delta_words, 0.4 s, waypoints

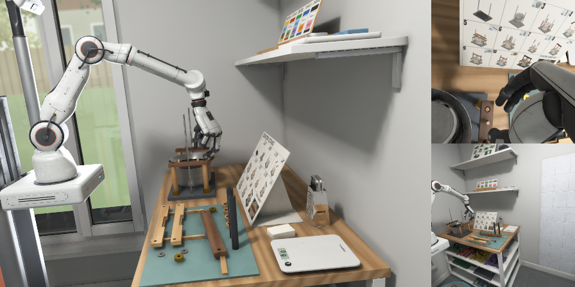R -88 325 1384, -43 87 24, 76 49 -43, 44, tips 21 34 176, 34 99 178, 9 99 178, -14 57 93, -30 56 84. Base. Camera 554, -2 21 98, 100 8 0

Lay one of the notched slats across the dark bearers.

R left 21 down 21 near 58 tipnear 6 cw 25 tipleft 3 close 1t500500500i500500500m500500500r500500500l500500500 B500500500
